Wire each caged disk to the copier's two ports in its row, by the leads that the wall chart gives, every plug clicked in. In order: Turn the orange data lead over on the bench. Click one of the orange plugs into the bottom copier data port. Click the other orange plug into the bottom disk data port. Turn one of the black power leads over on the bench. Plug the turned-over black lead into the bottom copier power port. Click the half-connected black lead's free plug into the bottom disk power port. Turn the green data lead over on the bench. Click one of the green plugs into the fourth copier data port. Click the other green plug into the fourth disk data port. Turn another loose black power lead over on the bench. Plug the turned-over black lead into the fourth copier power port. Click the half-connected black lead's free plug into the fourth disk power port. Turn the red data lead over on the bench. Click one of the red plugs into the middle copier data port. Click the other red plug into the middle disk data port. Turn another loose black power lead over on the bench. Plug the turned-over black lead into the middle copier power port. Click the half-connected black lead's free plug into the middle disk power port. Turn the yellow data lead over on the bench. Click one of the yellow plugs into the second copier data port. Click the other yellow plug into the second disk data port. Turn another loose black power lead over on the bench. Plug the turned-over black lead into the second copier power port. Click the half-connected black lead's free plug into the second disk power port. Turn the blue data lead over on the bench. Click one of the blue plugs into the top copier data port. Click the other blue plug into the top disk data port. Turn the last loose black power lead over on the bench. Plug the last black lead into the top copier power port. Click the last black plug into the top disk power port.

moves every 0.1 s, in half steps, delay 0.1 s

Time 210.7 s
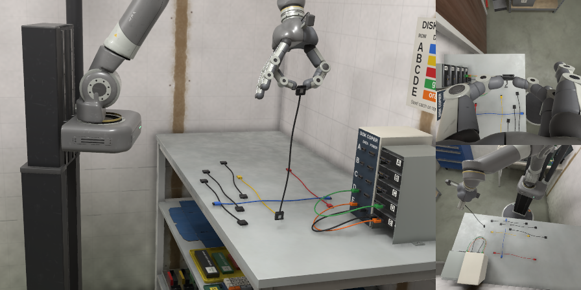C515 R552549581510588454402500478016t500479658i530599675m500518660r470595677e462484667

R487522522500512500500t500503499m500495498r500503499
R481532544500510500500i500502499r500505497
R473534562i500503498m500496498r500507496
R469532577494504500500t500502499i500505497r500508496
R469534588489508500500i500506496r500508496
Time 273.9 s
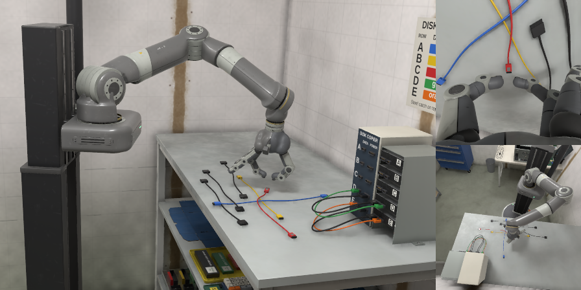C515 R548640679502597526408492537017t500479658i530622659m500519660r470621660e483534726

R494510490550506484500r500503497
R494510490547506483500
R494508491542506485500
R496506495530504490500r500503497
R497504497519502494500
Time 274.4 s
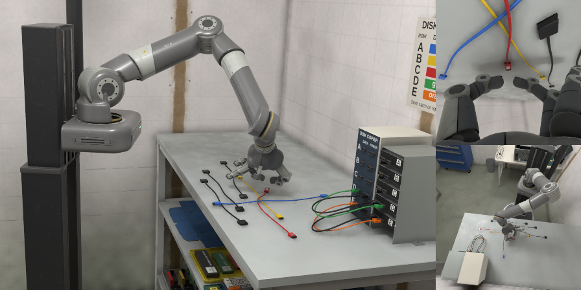C515 R547642677517578560408490539017t500479658i530622659m500519660r470619662e494528702

R498502501510500498500r500503497
Rr500503497
Rr500503497
Rr500503497
hold
hold
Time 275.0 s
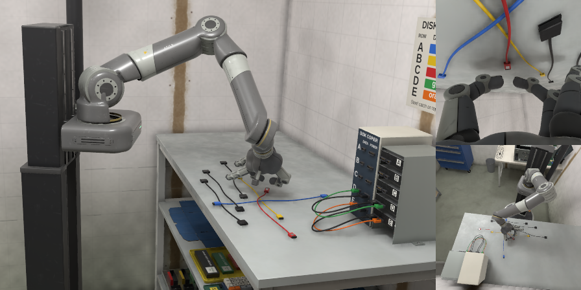C515 R547642677518575564408489538017t500479658i530622659m500519660r470616665e496528699

Rr500506495
Rr500506495
hold
Rr500505496
Rr500505496
R500502500500498500500r500505496
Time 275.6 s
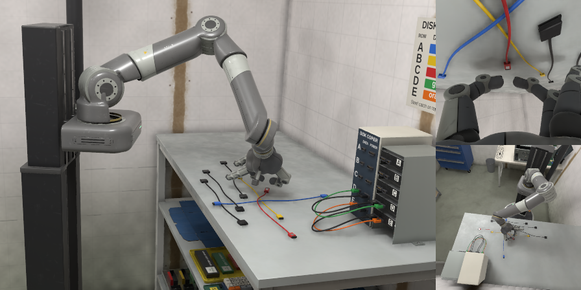C515 R547642677517575564408489538017t500479658i530622659m500519660r470620662e496528699

R498510501504494500500r500504496
R498520501508488499500
R500528500510486498500r500503497
R501530502508490499500r500505496
R501526502504494499500
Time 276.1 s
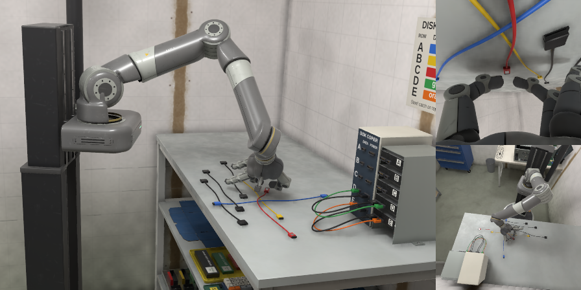C515 R546646678513572569406488531017t500479658i530622659m500519660r470621660e499531694

R500516500r500502498
R499506498
hold
Rt500501500i500502498m500499500
Rt500505500m500495500
R500500500
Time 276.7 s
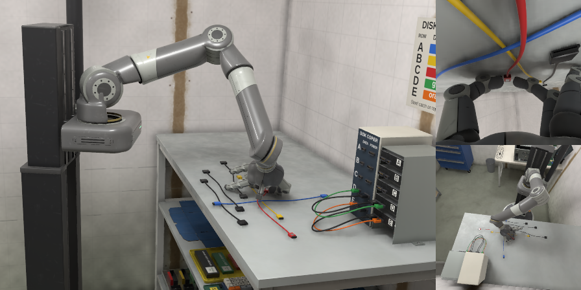C515 R546650678512570570405488528016t500479658i530622659m500519660r470625657e501534691

Rm500495500
Rt500504500m500495500
Rt500498500m500499499
Rt500502498i500502498m500494496r500497502
Rt500505496i500498502m500489493r500493506
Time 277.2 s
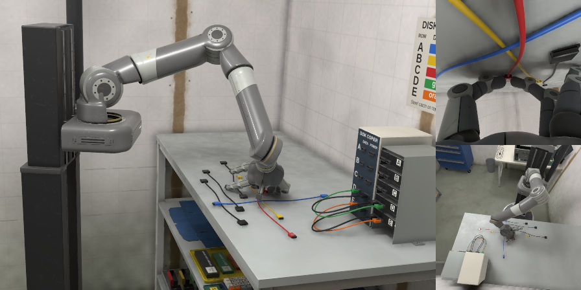C515 R546650678511570570405488528008t500483658i530622660m500514660r470624657e501534692

Rt500508495i500494505m500487492r500493506
Ri500491507r500492506
Rt500509495i500490507m500486492r500492506
Ri500491507r500492506
Rm500486493r500492505
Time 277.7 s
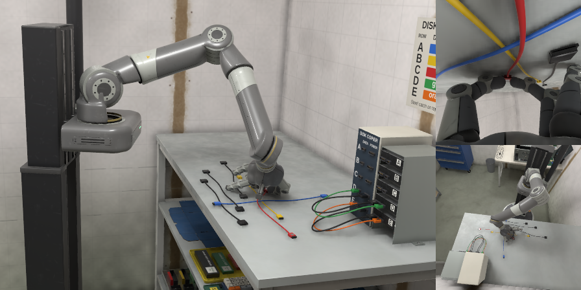C515 R546650678511570570405487528008t500482658i530618663m500513660r470614665e501534692

Ri500492506r500492505
R502496499i500491506r500492505
R504488499r500492505
R509474496499504498500
R519456493499508498500i500492505
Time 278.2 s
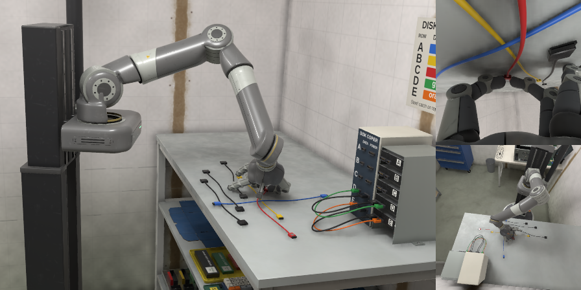C515 R547648677511571570405487528007t500482658i530610669m500513660r470601674e500532692

R531444485497514497500i500492504r500499500e486474512
R545438478497520497500
R560438472495528498500i500495503r500499500
R567442462493532499500i500494503r500497501
R568446455493534499500
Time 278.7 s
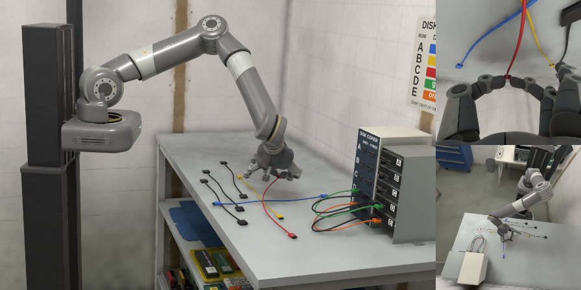C515 R559632671525573564412490546007t500482658i530600674m500513660r470598675e496526696

R568448449493534499500i500498501r500497501
R564450444493534499500i500498501
R561452439493534499500e503514512
R557456432493534499500
R552462427491534499500
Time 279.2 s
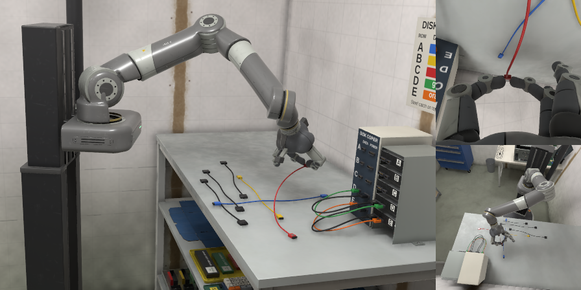C515 R576619657542576550429493570007t500482658i530596676m500513660r470595676e496527698

R548470420491536499500
R541482419492536501500
R535496421492534501500
R534508428492532501500e517544500
R535518447494530500500
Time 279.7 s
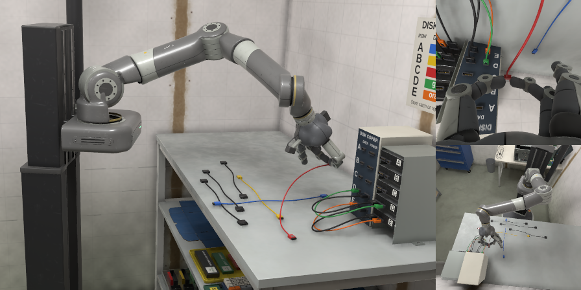C515 R589613634554580527458498591007t500482658i530595677m500513660r470595676e500536696

R537524468494524500500
R535522486496516500500
R533518495498510501500
R524514501
R516510502
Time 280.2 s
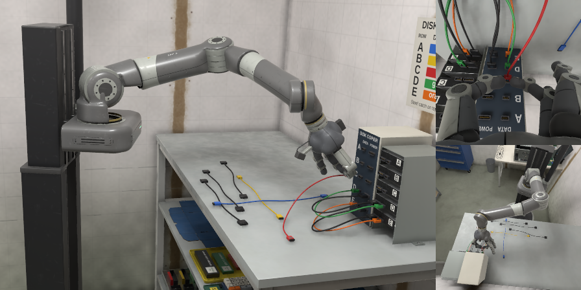C515 R599618628556582515473500596007t500482658i530595677m500513660r470595676e503544695

R508504503
hold
R500500500
hold
hold
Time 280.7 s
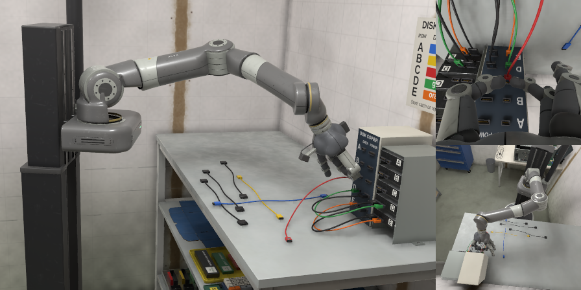C515 R601618628556581515473501596007t500482658i530595677m500513660r470595676e503545695

R500500500
hold
hold
hold
hold
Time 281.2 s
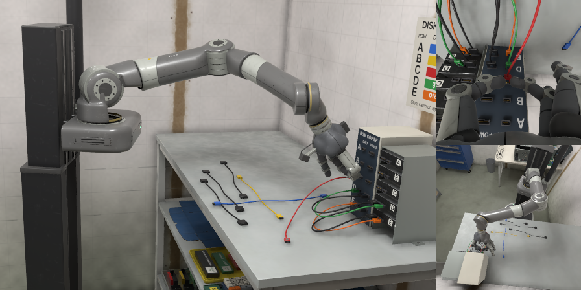C515 R601618628556581515473501596007t500482658i530595677m500513660r470595676e503545695

hold
hold
R503500501
hold
R505500502499500498500
